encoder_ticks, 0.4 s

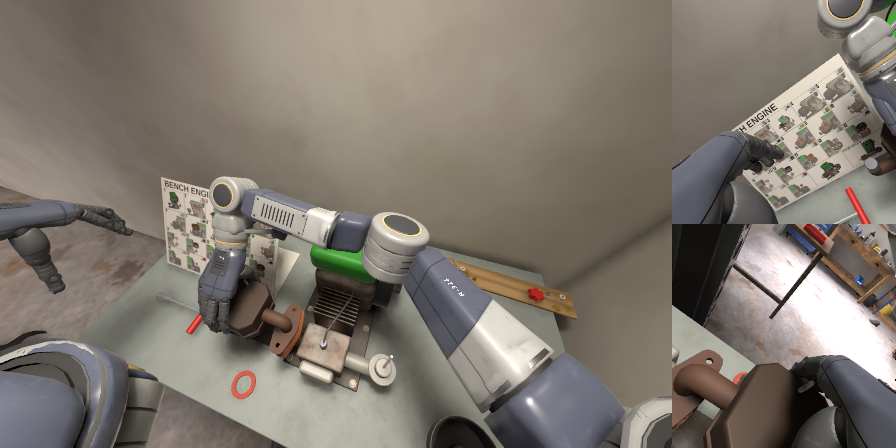R joints -32 81 -74 41 109 -96 -91, 307 232 197, -1 -2 -100, -97 24 0, 96, tips 15 -10 123, 21 110 121, 4 109 124, -12 109 121, -27 105 102. L joints 102 72 -39 110 95 -107 -7, 298 435 362, 0 -1 -100, -98 17 0, 96, tips 15 12 123, 21 -106 124, 4 -106 125, -13 -107 122, -28 -104 102. Torso joints 555. Base. Head 5 47. Camera 112 10 675, 68 5 -73, 8 -100 0
1682,2966,1211,2510,3284,951,1008,96,15,-10,123,21,110,121,4,109,124,-12,109,121,-27,105,102,3211,2871,1610,3302,3129,830,1966,96,15,12,123,21,-106,124,4,-106,125,-13,-107,122,-28,-104,102,555,0,0,2048,2101,2583

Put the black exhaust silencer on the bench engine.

1668,2958,1208,2480,3276,945,984,89,13,38,121,20,77,126,5,91,125,-11,91,125,-27,104,102,3211,2871,1610,3304,3129,830,1968,96,15,12,123,21,-106,124,4,-106,125,-13,-107,122,-28,-104,102,555,0,0,2048,2100,2583
